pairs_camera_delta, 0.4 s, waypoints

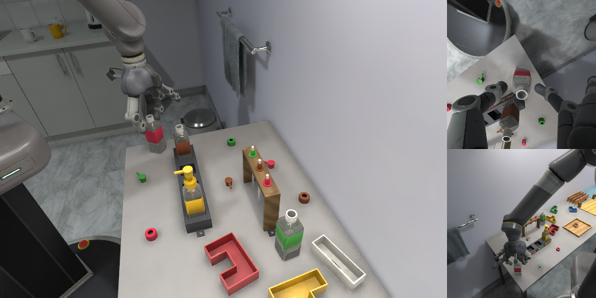R -225 -89 866, 6 78 62, 37 -60 71, 54, tips 0 -41 176, 30 124 157, 0 37 178, -30 124 157. Base. Camera 578, -7 -77 -63

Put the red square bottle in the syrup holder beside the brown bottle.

position x=+2 y=+23 z=+20 rotation rx=+0.6 ry=+0.7 rz=+0.0 grip=-15 thumb thumb_x=+0 thumb_y=+8 thumb_z=+0 index index_x=+0 index_y=+0 index_z=+0 middle middle_x=+0 middle_y=-8 middle_z=+0 ring ring_x=+0 ring_y=+0 ring_z=+0 | base forward=+0 left=+0 turn_left=+0.0
